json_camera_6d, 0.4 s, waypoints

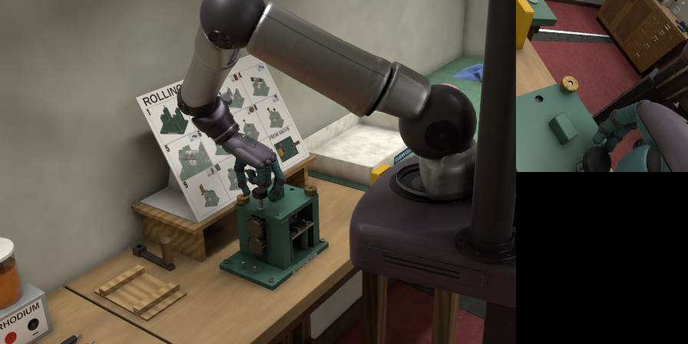R 3 39 1379, 5 91 42, 97 5 -23, 39, tips 14 20 124, 24 74 125, 6 73 125, -10 40 66, -21 39 59. Camera 798, -6 -91 -42
{"arm": {"position": [0.003, 0.039, 1.379], "rotation": [0.232, -0.417, 0.879, 0.971, 0.048, -0.233], "gripper": 0.039, "thumb": [0.014, 0.020, 0.124], "index": [0.024, 0.074, 0.125], "middle": [0.006, 0.073, 0.125], "ring": [-0.010, 0.040, 0.066], "little": [-0.021, 0.039, 0.059]}}

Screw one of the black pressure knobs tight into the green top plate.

{"arm": {"position": [0.003, 0.039, 1.376], "rotation": [-0.635, -0.291, 0.715, 0.770, -0.311, 0.557], "gripper": 0.039, "thumb": [0.014, 0.020, 0.124], "index": [0.024, 0.074, 0.125], "middle": [0.006, 0.073, 0.125], "ring": [-0.010, 0.040, 0.066], "little": [-0.021, 0.039, 0.059]}}
